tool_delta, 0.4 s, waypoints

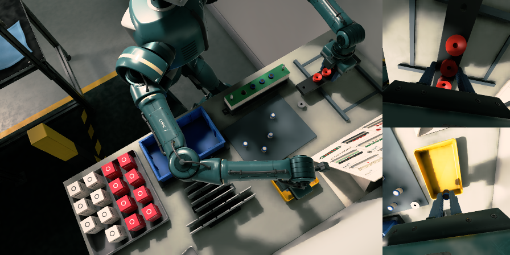R 187 955 167, 0 100 0, 49 0 -87, 16. L 394 975 582, 0 100 0, 49 0 -87, 48. Base. Camera 1028, -12 92 37, 99 13 0

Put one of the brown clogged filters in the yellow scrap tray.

R502498542500500500515 L501500500499500500490 B500500500
